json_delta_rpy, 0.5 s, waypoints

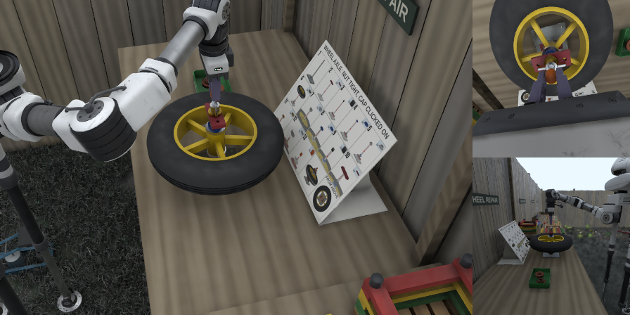R 712 24 1077, 1 0 -100, -5 100 0, 19. Base. Camera 578 -919 1823, 14 69 -71, 98 -19 1

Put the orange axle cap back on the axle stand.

{"arm": {"position": {"x": -0.9, "y": 0.8, "z": -25.0}, "rotation": {"roll": 0.1, "pitch": 0.3, "yaw": 0.0}, "grip": 0.00}, "base": {"forward": 0.0, "left": -0.1, "turn_left": 0.0}}
